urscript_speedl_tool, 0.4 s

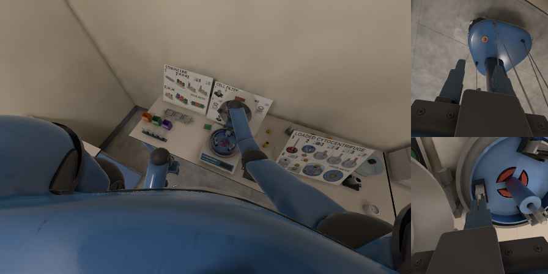R 161 789 483, 1 100 -1, -39 -1 -92, 0. L -176 734 182, 0 100 0, 99 0 -14, 44. Base. Camera 954, 0 88 47, 100 0 0

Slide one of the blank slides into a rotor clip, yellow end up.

speedl(in_tool([0.000, 0.002, 0.015, 0.00, 0.00, 0.00]), a=5) # right
rq_move(255) # right
speedl(in_tool([0.000, 0.000, 0.000, 0.00, 0.00, 0.00]), a=5) # left
rq_move(136) # left
set_base([0.000, 0.000, 0.000])
